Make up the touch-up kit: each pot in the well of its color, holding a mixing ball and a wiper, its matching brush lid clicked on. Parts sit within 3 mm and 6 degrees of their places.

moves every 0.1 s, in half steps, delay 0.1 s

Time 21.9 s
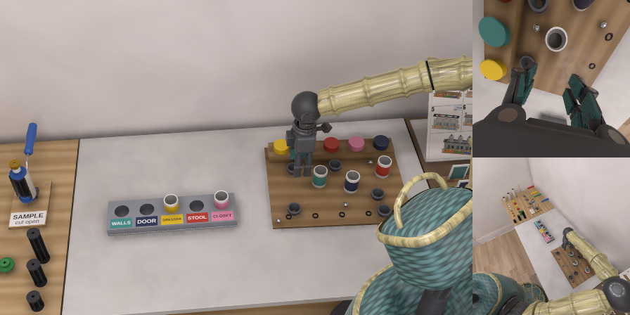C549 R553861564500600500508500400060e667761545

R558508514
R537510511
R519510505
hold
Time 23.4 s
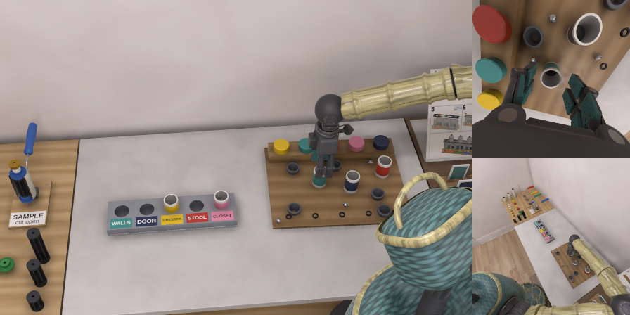C549 R565870567500600500508500400060e675767546

R500524498
R500510498
hold
hold
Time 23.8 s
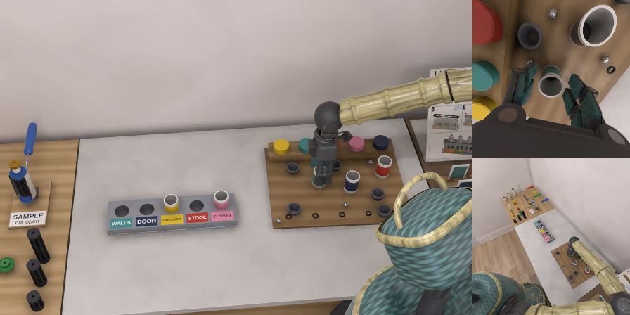C549 R566874567500600500508500400060e674768546

R500498500500500500475
R498500500
hold
hold
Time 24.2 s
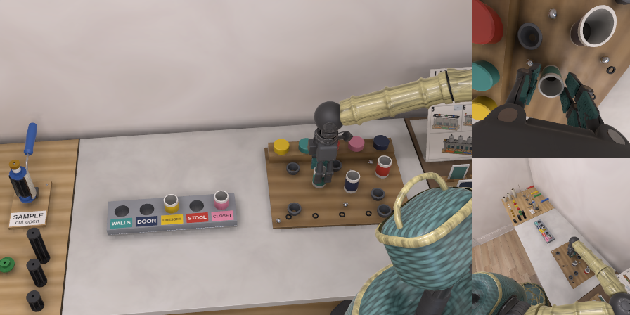C549 R566874567500600500508500400040e674768546

hold
hold
R500488500
R498470500
R485446495e497482493
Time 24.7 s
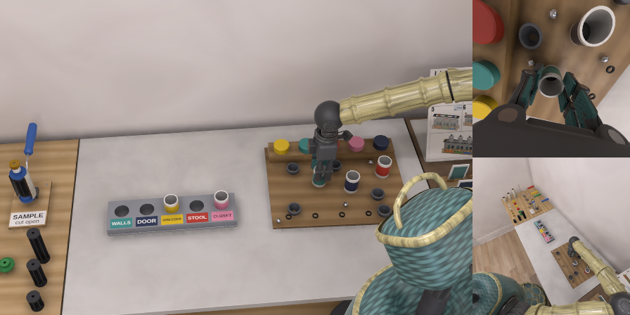C549 R565872567500600500508500400040e675767546

R467428492e483472493
R439434487e451462499
R414446483e420462506
R400468480e405466509
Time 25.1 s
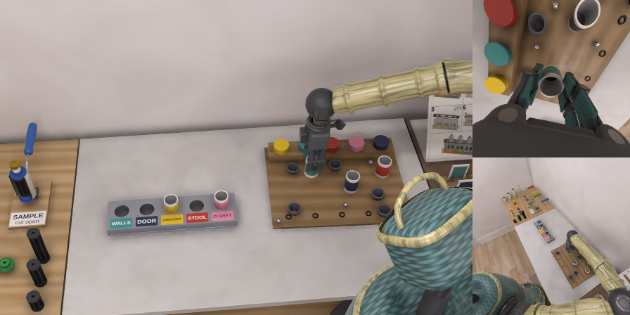C549 R553858564500600500508500400040e665760545

R394482479e397474510
R392492477e395484510
R392496477e395488506
R392500479e396492504
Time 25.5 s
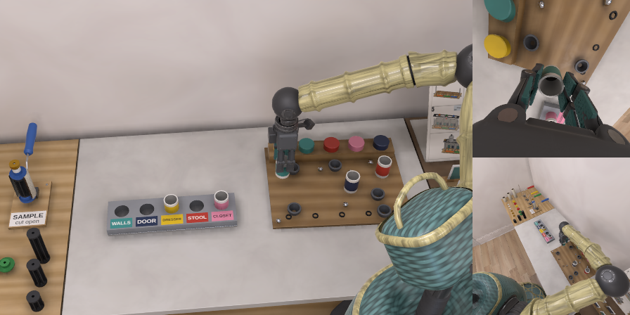C549 R530855559501600500508500400040e642755547

R392498479e396498500
R394500479500500500500e397502498
R394500479e397504494
R392500479e398506490
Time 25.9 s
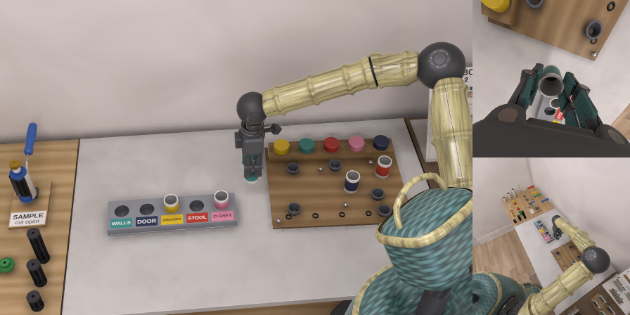C549 R506855555501600499508499400040e618755546

R390502476e399510486
R392500479e402512482
R392500479e402516480
R392500479e403520477
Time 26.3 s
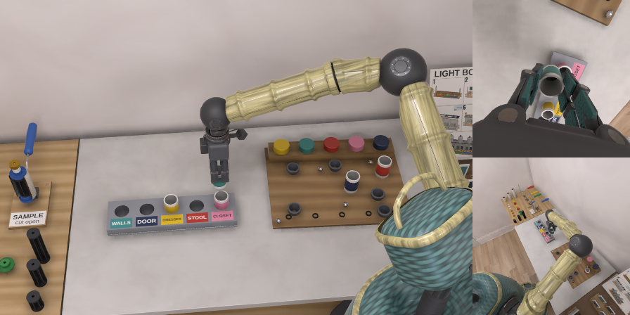C549 R482855549501600499508499400040e596758543

R392500479e403522473
R392500479e404526469
R392500481e402530466
R392500481e405534463
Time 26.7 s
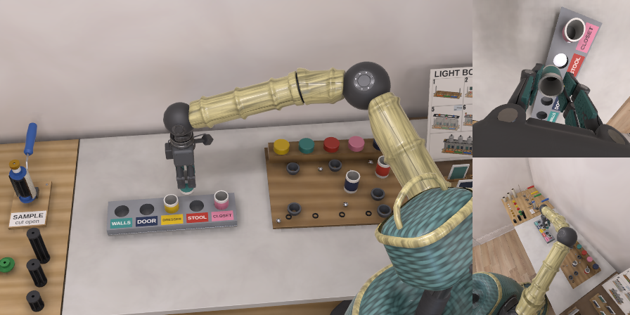C549 R459855545501600499508499400040e574764536

R390500478e402538456
R392502479e401544450
R392502481e402550444
R396508481
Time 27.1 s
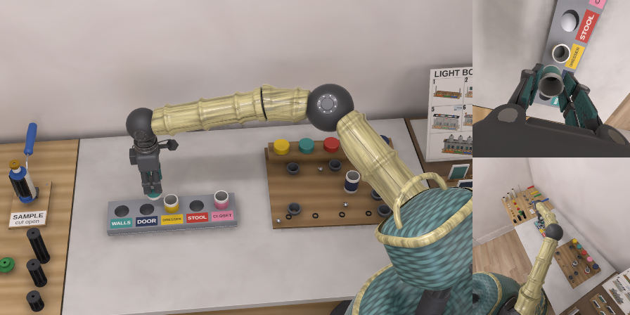C549 R435856540501600499508499400040e552774525

R404512483
R421516486504500503500
R441520491
R466520496
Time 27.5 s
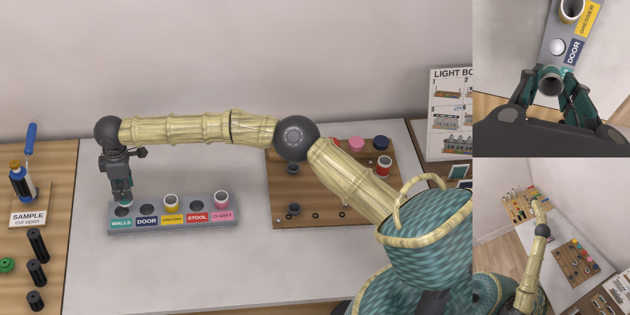C549 R417859536500600499508499400040e534786511

R486518500
R495508503
R500502502
hold
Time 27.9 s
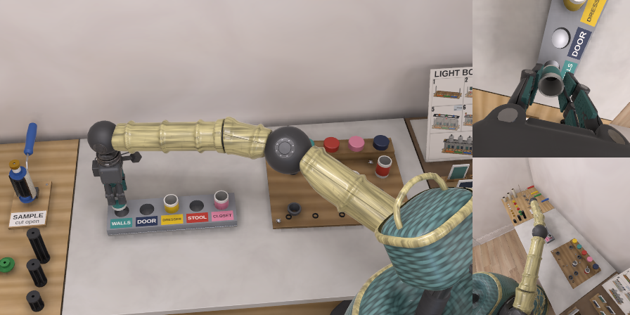C549 R415862536500600500508500400040e532789510

hold
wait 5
R502500500
hold
hold
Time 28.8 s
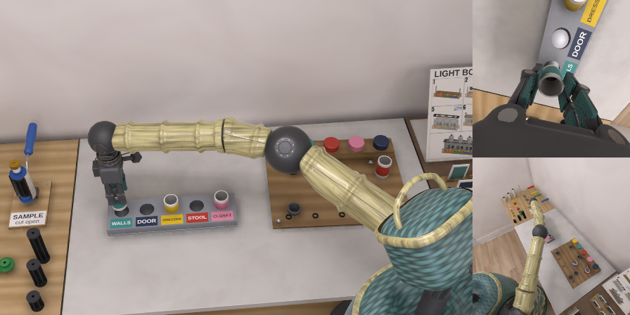C549 R416862536500600500508500400040e532789510

R500498500
hold
R500500500
R502510500
R504520499
R504528499
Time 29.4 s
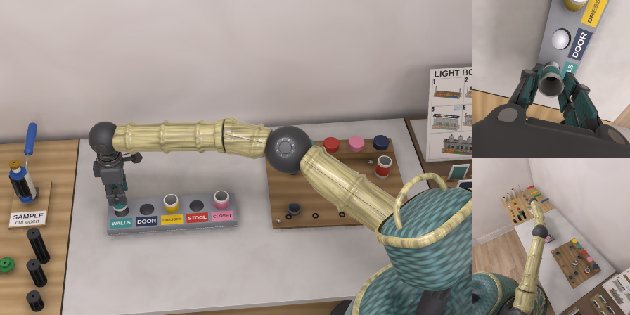C549 R416864536500600500508500400040e533789510

R502530500
R500530500
R500526498
R500524498
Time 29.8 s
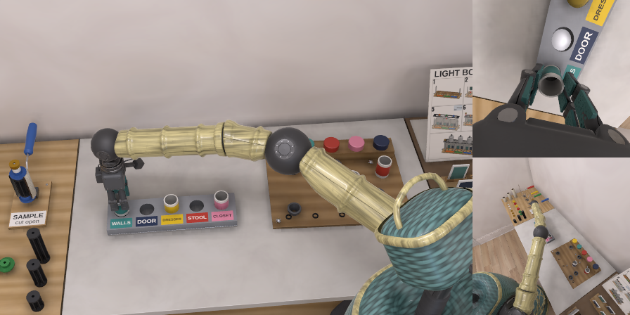C549 R416870536500600500508500400040e532792511

R500524500
R500520500
R500514500
hold
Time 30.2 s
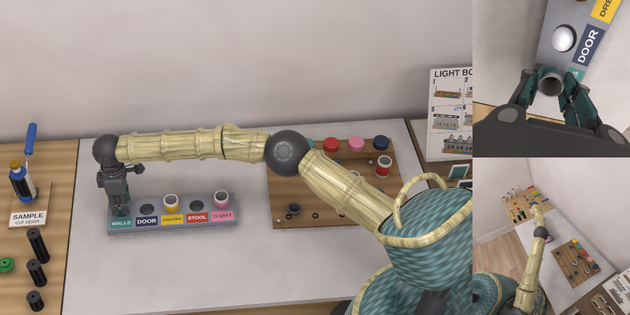C549 R416875536500600500508500400039e532794511

R500502500
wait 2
R500500500500500500521
hold
R500498500
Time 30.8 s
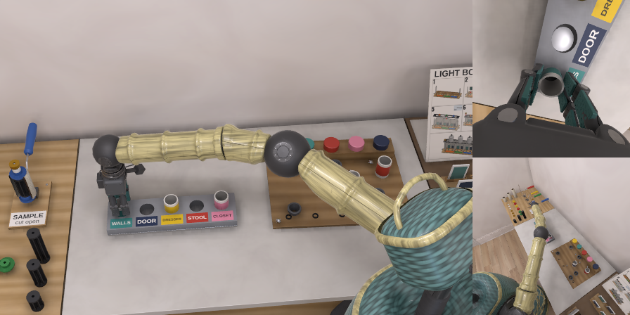C549 R416875536500600500508500400056e532794511

R500494498
R500482498
R502470500
R512448502
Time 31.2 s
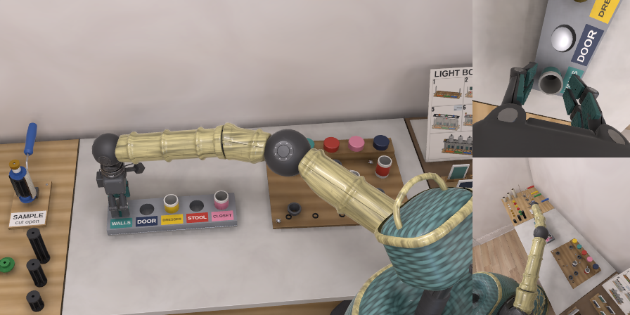C549 R416871536500600500508500400061e532792511

R528432503
R561444509e561432547
R591470514
R607488517
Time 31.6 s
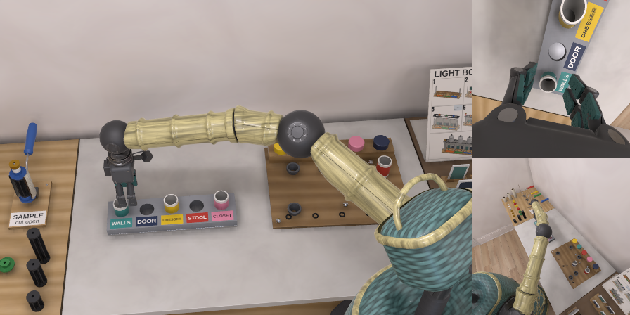C549 R428861538500600501508501400061e545777520

R611496516
R609498513e598452556
R609500515e595460549
R611502518e596464543
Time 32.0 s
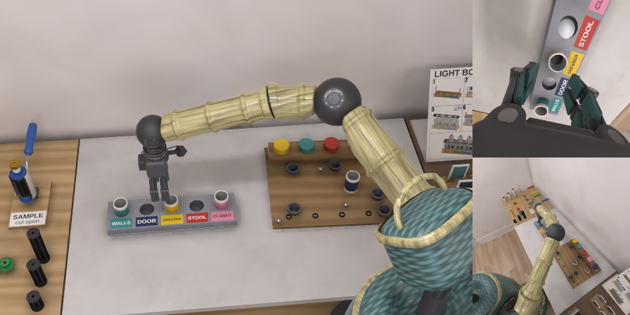C549 R452860541499600501508501400061e567765532

R609500513e593468539
R609498513498500498500e594468533
R609500515e594472529
R607502515e595478527
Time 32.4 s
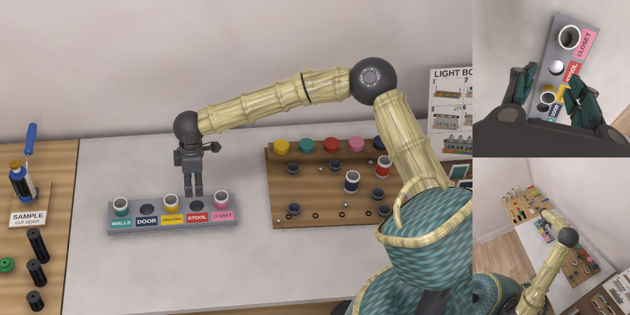C549 R475860544499600500508500400061e588758539

R607500517e595478523
R609500515e596480519
R607500515e597484515
R609502515e599488514
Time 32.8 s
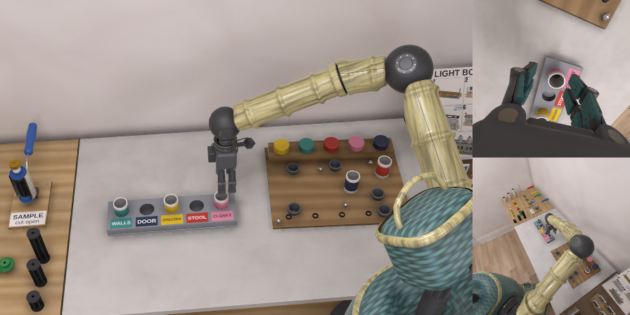C549 R499860548499600500508500400061e609753543

R609500515e600490510
R609500515e601492506
R607500515e601498504
R607500517e603502502
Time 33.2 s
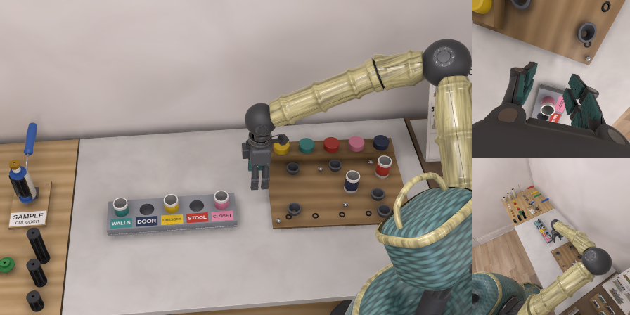C549 R522860551499600500508500400061e632751545

R607500515e604504498
R607500515e605508494
R605500515e605512490
R605500517e608516487
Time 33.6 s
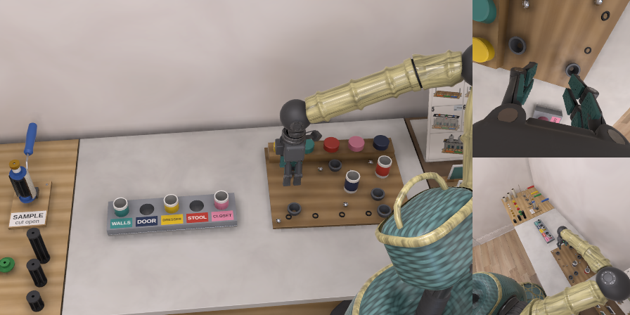C549 R546860555499600500508500400061e656753544

R607500517e609522483
R607500515e611528479
R607502515
R603504516
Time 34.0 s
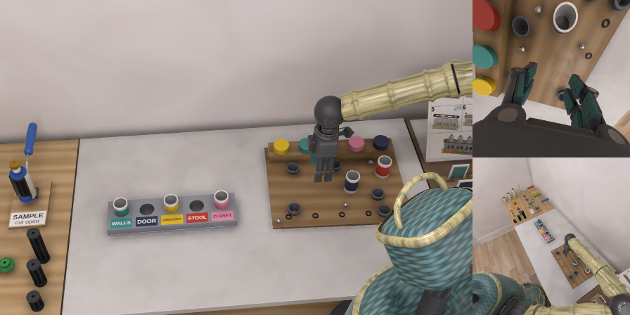C549 R569860558499600500508500400061e680759539

R593506515e598542473
R577508512
R559508509
R537508507
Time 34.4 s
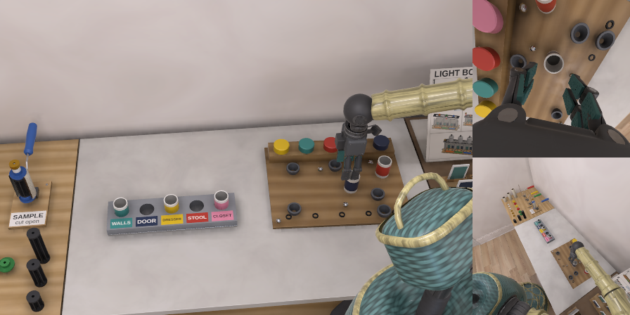C549 R587862561500600500508500400061e698768534

R520510504
R508506501
R502502500500500500500
hold
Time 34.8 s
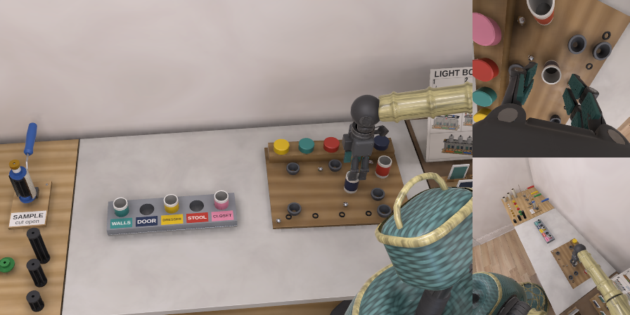C549 R589863561500600500508500400061e701769533

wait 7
R498498498
hold
hold
hold
R500512500
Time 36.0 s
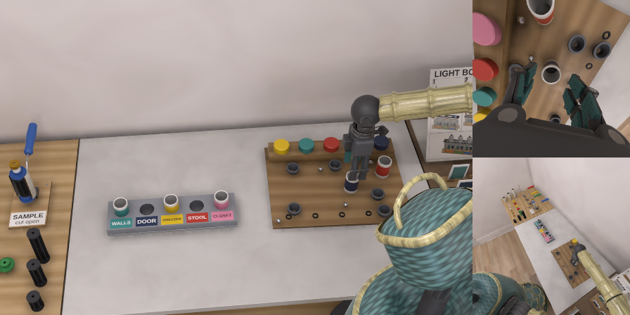C549 R589863561500600500508500400061e701769533

R500526500
R500538498
R500544498e494516511
R500536498
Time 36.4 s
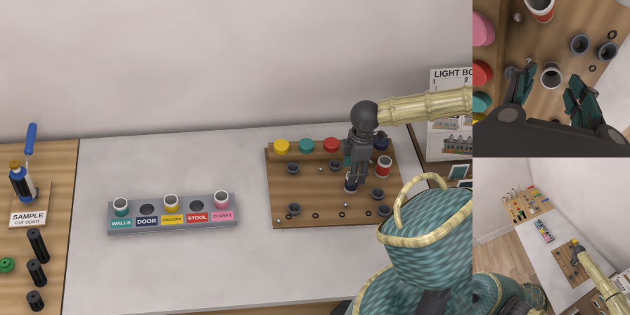C549 R589871561500600500508500400061e699771535

R500522500
R500510500
hold
hold
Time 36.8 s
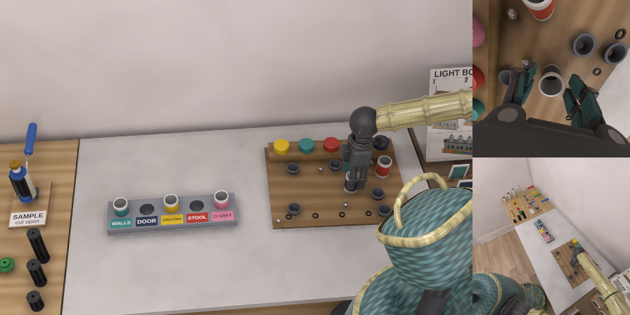C549 R590874561500600500508500400061e699772536

R498498500500500500475
R498500498
hold
hold
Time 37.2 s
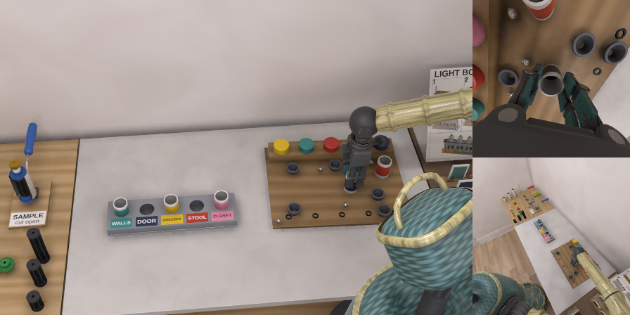C549 R589874561500600500508500400039e699772536

hold
R500502500500500500495
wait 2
R500488500
R498474500
R486448498
R470432495e484470497
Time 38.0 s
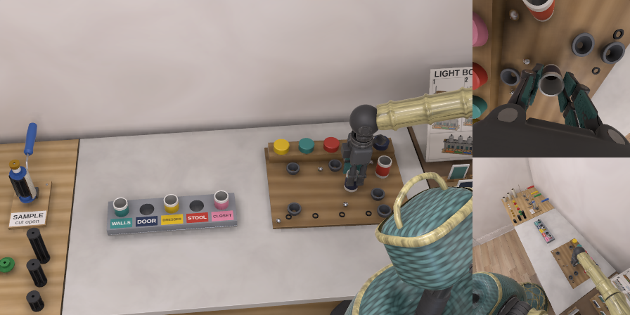C549 R589870561500600500508500400039e699770535

R443432490e454456506
R419448486e424446517
R403464485e405444522
R397478486e397452522
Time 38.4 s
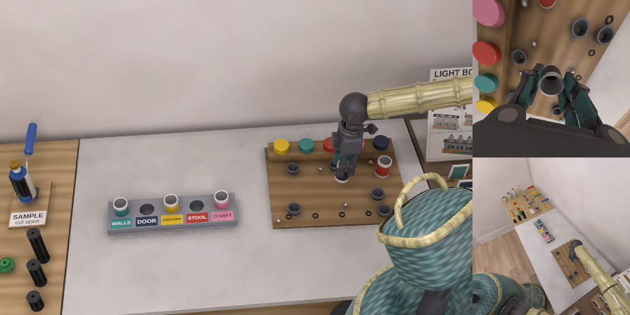C549 R575857559500600500508500400039e684758538

R397490484e395464522
R397496484e395472522
R395498485e393476518
R393500485e392482515
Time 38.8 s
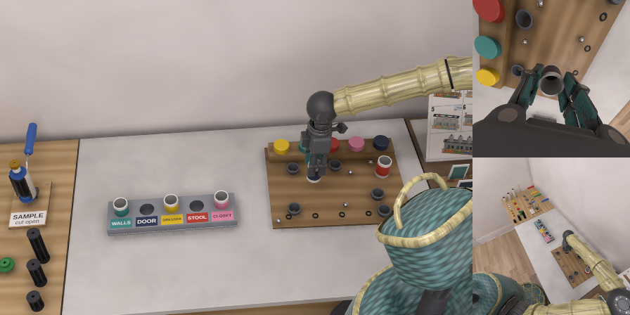C549 R553855555501600500508500400039e660751542

R393500483e394488512
R395500483e397490508
R395500485e396494504
R395500485e398500502
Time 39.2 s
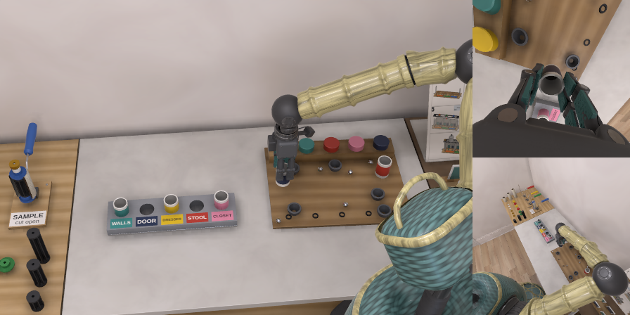C549 R529855552500600500508500400039e636749544

R395500485e399504498
R395500485e399506496
R397500486e404508493
R397500486e402512491
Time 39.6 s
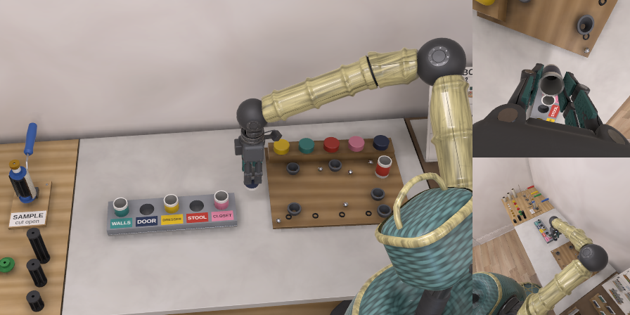C549 R506855548500600499508499400039e614750543

R395500487e403516487
R395500487e404518483
R395500485502500500500e406522481
R397498486e406524479
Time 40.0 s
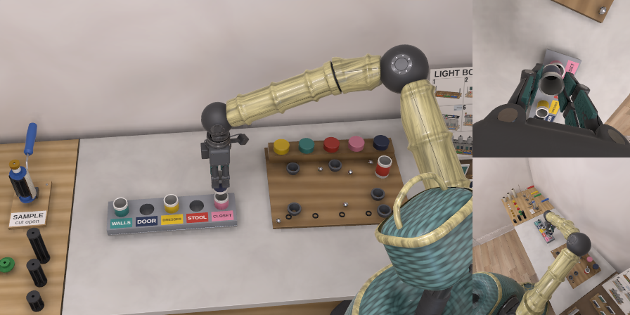C549 R483855545500600499508499400039e592754539

R397500486e409526476
R393498485e408530471
R395500485e408534467
R395500485e409538463
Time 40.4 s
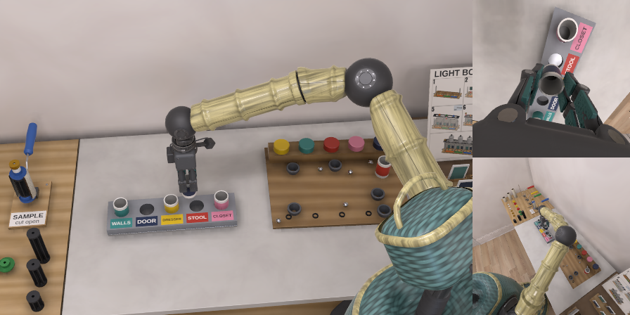C549 R460855541501600499508499400039e571761533

R401502486
R409506488
R428516491
R450526495
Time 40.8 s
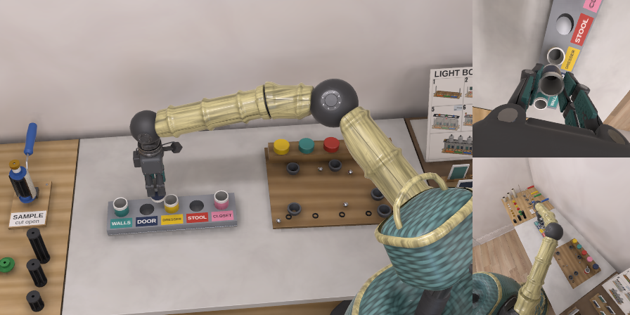C549 R439856538501600499508499400039e553770524

R476526500
R493520503
R500508502
R500502500
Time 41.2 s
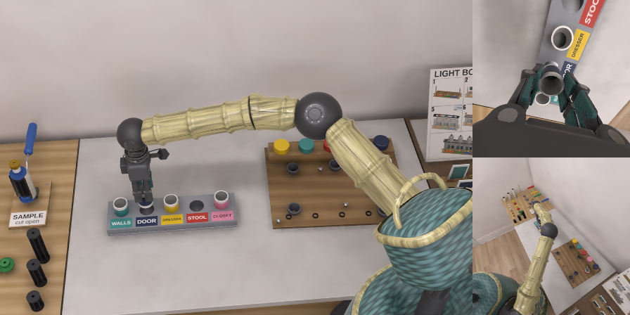C549 R434861537500600500508500400039e550773522

hold
hold
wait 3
R500506500
R500516500
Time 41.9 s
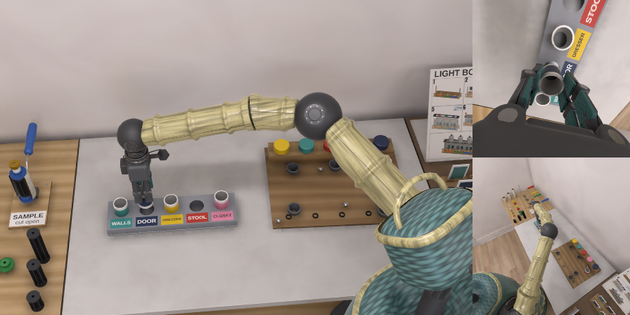C549 R434861537500600500508500400039e550773522

R500526500
R500530498
R500530498
R500528500
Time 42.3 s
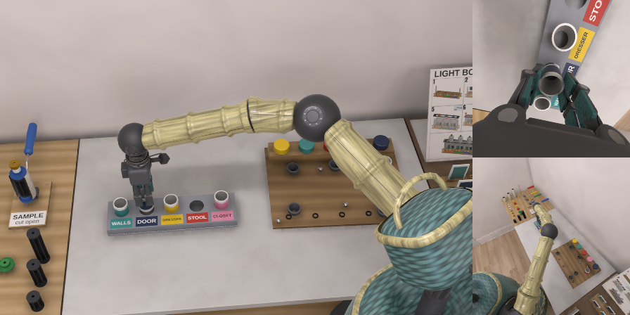C549 R434867537500600500508500400039e549776523

R500524500
R500524500
R500522500
R500518500
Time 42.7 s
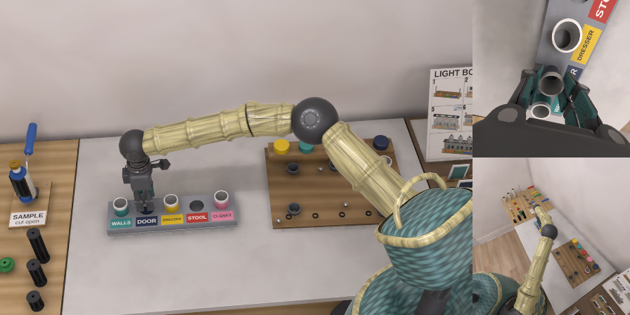C549 R434873537500600500508500400039e548778523

R500512500
hold
hold
hold
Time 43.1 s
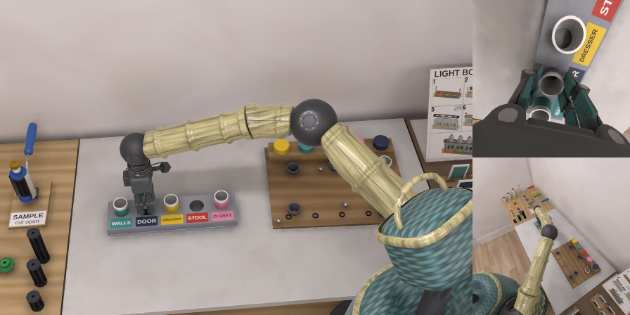C549 R434874537500600500508500400039e548779523

R500502498500500500521
R500500498
hold
R500492500
R500482500
